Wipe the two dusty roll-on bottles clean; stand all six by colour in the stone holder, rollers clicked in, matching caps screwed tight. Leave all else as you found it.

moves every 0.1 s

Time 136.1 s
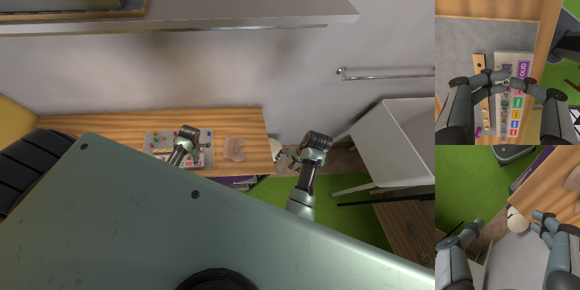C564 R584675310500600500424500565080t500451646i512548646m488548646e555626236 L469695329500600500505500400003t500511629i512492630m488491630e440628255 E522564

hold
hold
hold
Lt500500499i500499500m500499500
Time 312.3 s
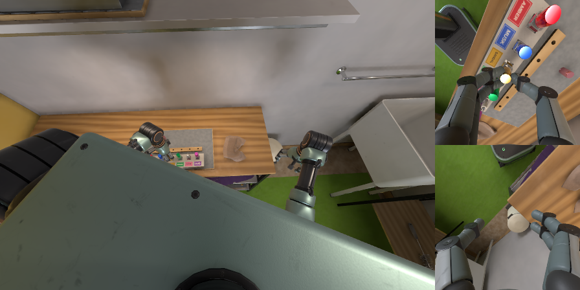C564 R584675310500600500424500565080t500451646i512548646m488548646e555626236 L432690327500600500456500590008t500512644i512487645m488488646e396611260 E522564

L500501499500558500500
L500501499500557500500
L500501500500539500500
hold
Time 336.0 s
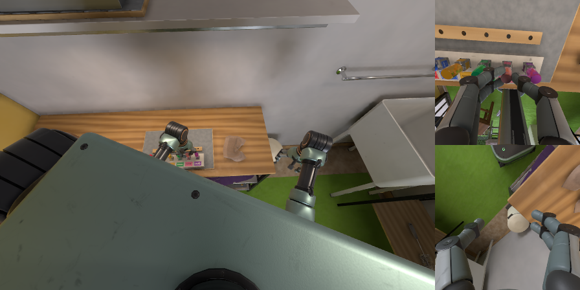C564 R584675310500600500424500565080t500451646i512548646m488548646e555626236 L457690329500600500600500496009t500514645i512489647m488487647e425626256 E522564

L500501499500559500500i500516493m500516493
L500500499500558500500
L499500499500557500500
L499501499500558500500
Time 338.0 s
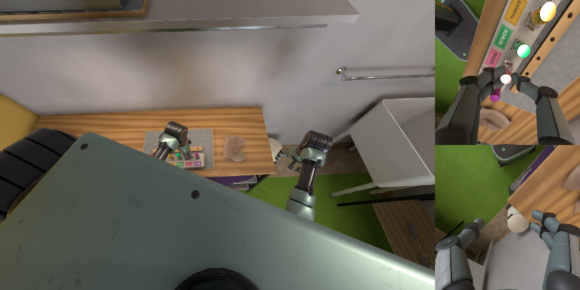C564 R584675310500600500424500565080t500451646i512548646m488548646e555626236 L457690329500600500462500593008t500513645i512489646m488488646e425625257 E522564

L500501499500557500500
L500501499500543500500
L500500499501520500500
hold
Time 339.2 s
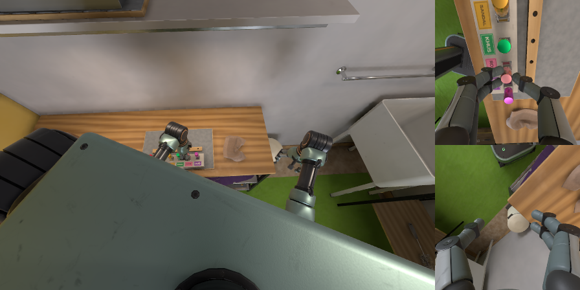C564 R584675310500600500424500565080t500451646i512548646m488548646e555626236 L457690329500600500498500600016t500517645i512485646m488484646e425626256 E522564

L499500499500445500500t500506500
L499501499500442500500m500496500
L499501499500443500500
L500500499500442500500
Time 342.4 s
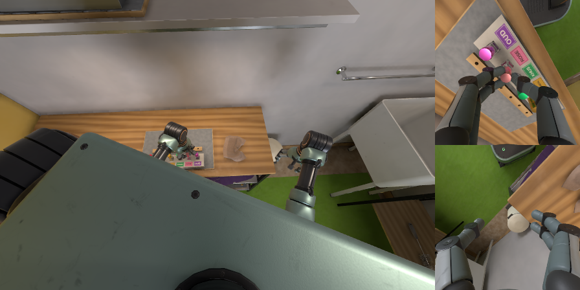C564 R584675310500600500424500565080t500451646i512548646m488548646e555626236 L457690328500600500438500421007t500513644i512488646m488489646e424625256 E522564

L500501499500511500500t500478488m500516492
L500501500500533501500t500477488i500521490
L500501500500550501500t500477487i500522490m500517492
L500501500500556500500t500475486i500523489m500518492
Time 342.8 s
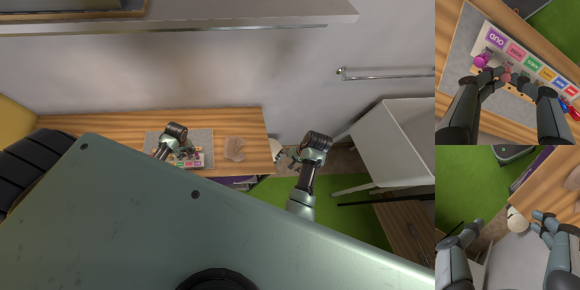C564 R584675310500600500424500565080t500451646i512548646m488548646e555626236 L457690329500600500417500445007t500513644i512488646m488490645e425625256 E522564

L499501500500558500500t500473484i500525487m500520490
L499501500500558500500
L500501500500557500500
L500501500500559500500
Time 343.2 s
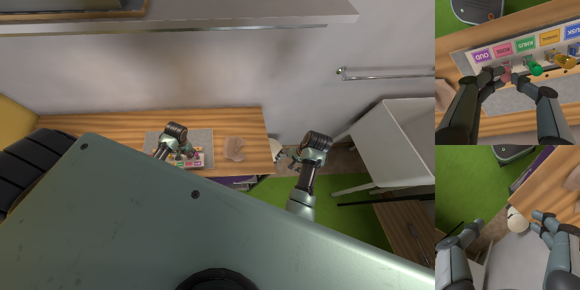C564 R584675310500600500424500565080t500451646i512548646m488548646e555626236 L457690329500600500406500535006t500512644i512488646m488490645e425625256 E522564

L500501499500555500500
L500501499500534500500m500518491
L499501498500514501500i500528486m500515492
Lt500476486i500530485m500507496
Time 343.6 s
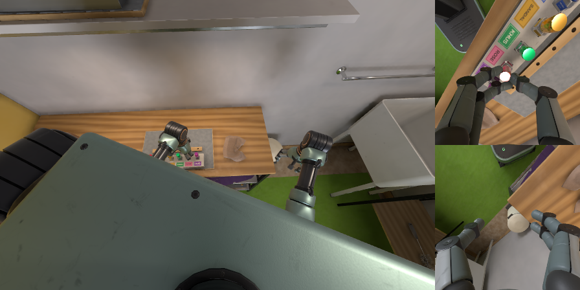C564 R584675310500600500424500565080t500451646i512548646m488548646e555626236 L457690329500600499437500577000t500511643i512484647m488502640e425625257 E522564

L500501499
Lt500481490i500524489m500504498
Lt500493497i500509497m500501499
Lt500501500i500499500m500499500
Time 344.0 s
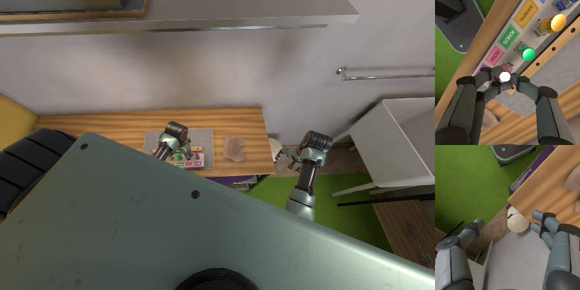C564 R584675310500600500424500565080t500451646i512548646m488548646e555626236 L457690329499600499437500577002t500512644i512483647m488502640e425626257 E522564

Lt500502500i500498500m500498500
Lt500503500i500497500m500497501
Lt500504500i500497500m500495501
Lt500514501i500489499m500476505
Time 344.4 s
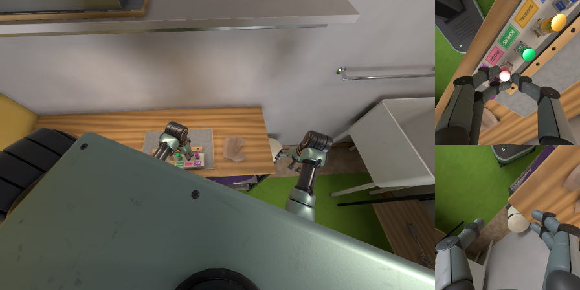C564 R584675310500600500424500565080t500451646i512548646m488548646e555626236 L457690329499600500437500577008t500515644i512480647m488500640e425626257 E522564

Lt500522501i500482499m500460505
Lt500521501i500483499m500454503
Lm500472502
Li500495500m500492501
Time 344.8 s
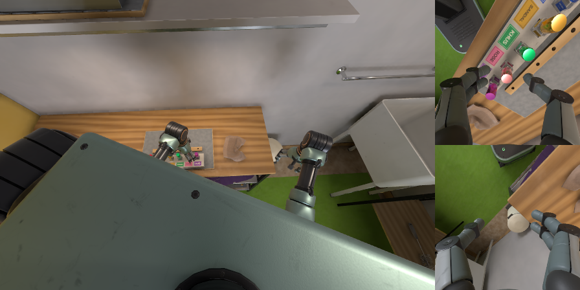C564 R584675310500600500424500565080t500451646i512548646m488548646e555626236 L457690329499600500437500577061t500537645i512463646m488456646e425626257 E522564

Lm500504501
hold
hold
hold
hold
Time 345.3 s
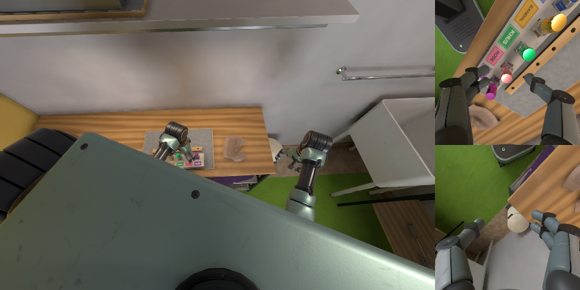C564 R584675310500600500424500565080t500451646i512548646m488548646e555626236 L457690329499600500437500577060t500538645i512462647m488461646e425626256 E522564

L500498499t500501500
L500488499
L500478500500496500500
L499471505500480499500
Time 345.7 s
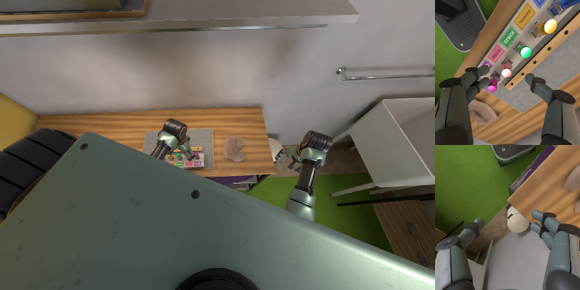C564 R584675310500600500424500565080t500451646i512548646m488548646e555626236 L457684329500600500432500574060t500539645i512462647m488461646e424625257 E522564

L499469509500462499500
L499471512500452500500
L500475512500450500500
L500478511500453500500
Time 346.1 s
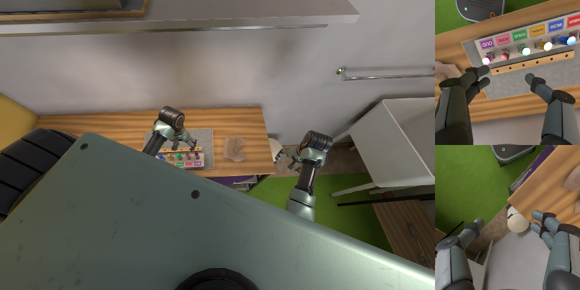C564 R584675310500600500424500565080t500451646i512548646m488548646e555626236 L457671334500600500401500514061t500539645i512462647m488461646e420624263 E522564

L499481509500459500500
L500489505500476500500
L500497502500491500500
hold
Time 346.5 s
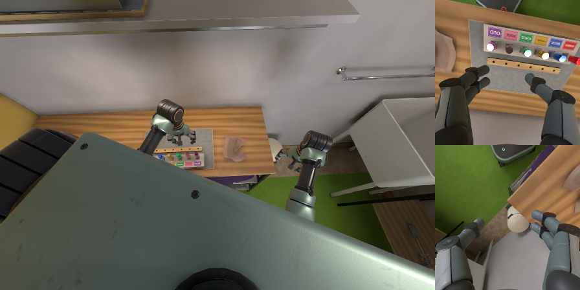C564 R584675310500600500424500565080t500451646i512548646m488548646e555626236 L456667336500600500401500484061t500539645i512462647m488461646e419624268 E522564

L500501499500500500500
hold
hold
hold
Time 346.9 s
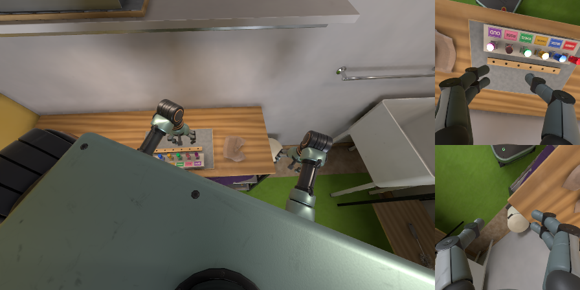C564 R584675310500600500424500565080t500451646i512548646m488548646e555626236 L456667336500600500401500484061t500539645i512462647m488461646e419624268 E522564

hold
hold
hold
hold
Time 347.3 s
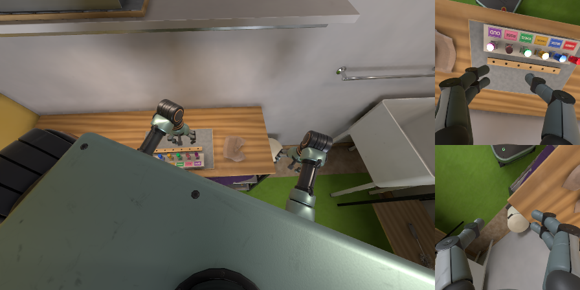C564 R584675310500600500424500565080t500451646i512548646m488548646e555626236 L456667336500600500401500484061t500539645i512462647m488461646e419624268 E522564

done
